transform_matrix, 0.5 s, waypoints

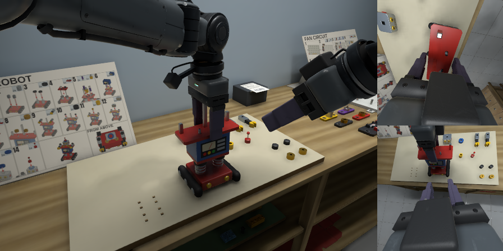R 74 -44 253, 65 27 -71, 38 -92 0, 38. L 226 31 170, 0 0 -100, -99 -17 0, 66. Base. Camera -219 195 430, 85 -23 -47, -28 -96 -4
right matrix: 0.653 0.383 0.653 0.074 0.270 -0.924 0.272 -0.044 0.707 -0.001 -0.707 0.253; gripper: 0.038
left matrix: 0.172 -0.985 -0.003 0.226 -0.985 -0.172 0.001 0.031 -0.001 0.003 -1.000 0.170; gripper: 0.066
base: 0.000 0.000 0.000

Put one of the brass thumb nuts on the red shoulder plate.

right matrix: 0.710 0.568 0.416 0.131 0.524 -0.821 0.226 -0.110 0.470 0.058 -0.881 0.185
left matrix: 0.282 -0.956 0.082 0.211 -0.949 -0.291 -0.122 0.044 0.141 -0.044 -0.989 0.271
